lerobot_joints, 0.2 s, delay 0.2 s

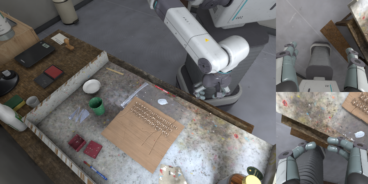R joints -9 119 19 105 -68 73 -50, 544 -382 849, -1 -1 -100, -28 -96 1, 26, tips 0 -23 129, 12 20 131, -12 20 131. L joints 119 15 -71 77 -85 113 -25, 565 -8 1027, 0 0 -100, 0 -100 0, 126, tips 0 75 145, 12 -74 147, -12 -74 147. Torso joints 108. Camera 891 -674 1428, -59 3 -80, 14 99 -7
{"right_j1.pos": -9.5, "right_j2.pos": 118.7, "right_j3.pos": 19.2, "right_j4.pos": 104.6, "right_j5.pos": -68.4, "right_j6.pos": 73.5, "right_j7.pos": -50.5, "right_grip.pos": 21, "right_thumb_x.pos": 0.0, "right_thumb_y.pos": -22.9, "right_thumb_z.pos": 129.0, "right_index_x.pos": 11.5, "right_index_y.pos": 20.3, "right_index_z.pos": 130.5, "right_middle_x.pos": -11.5, "right_middle_y.pos": 20.3, "right_middle_z.pos": 130.5, "left_j1.pos": 118.7, "left_j2.pos": 14.9, "left_j3.pos": -70.8, "left_j4.pos": 77.1, "left_j5.pos": -85.1, "left_j6.pos": 113.3, "left_j7.pos": -25.1, "left_grip.pos": 100, "left_thumb_x.pos": 0.0, "left_thumb_y.pos": 75.1, "left_thumb_z.pos": 145.4, "left_index_x.pos": 11.5, "left_index_y.pos": -74.1, "left_index_z.pos": 146.5, "left_middle_x.pos": -11.5, "left_middle_y.pos": -74.1, "left_middle_z.pos": 146.5, "t1.pos": 107.9}

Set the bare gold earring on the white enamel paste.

{"right_j1.pos": -19.7, "right_j2.pos": 121.8, "right_j3.pos": 23.9, "right_j4.pos": 102.6, "right_j5.pos": -68.8, "right_j6.pos": 67.4, "right_j7.pos": -75.2, "right_grip.pos": 20, "right_thumb_x.pos": 0.0, "right_thumb_y.pos": -22.5, "right_thumb_z.pos": 128.9, "right_index_x.pos": 11.5, "right_index_y.pos": 20.9, "right_index_z.pos": 130.5, "right_middle_x.pos": -11.5, "right_middle_y.pos": 20.9, "right_middle_z.pos": 130.5, "left_j1.pos": 118.7, "left_j2.pos": 14.9, "left_j3.pos": -70.7, "left_j4.pos": 77.2, "left_j5.pos": -85.1, "left_j6.pos": 113.3, "left_j7.pos": -25.1, "left_grip.pos": 100, "left_thumb_x.pos": 0.0, "left_thumb_y.pos": 75.2, "left_thumb_z.pos": 145.4, "left_index_x.pos": 11.5, "left_index_y.pos": -74.1, "left_index_z.pos": 146.5, "left_middle_x.pos": -11.5, "left_middle_y.pos": -74.1, "left_middle_z.pos": 146.5, "t1.pos": 107.9}
